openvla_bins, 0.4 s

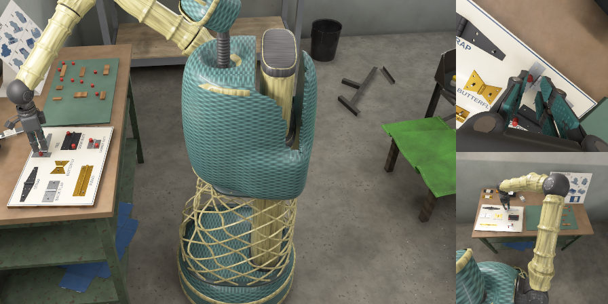R -698 -29 1742, 1 74 67, -37 -62 69, 24. Base. Camera 1208, 0 -74 -67

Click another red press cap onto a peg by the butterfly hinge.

143 73 179 128 128 128 55 128 128 128
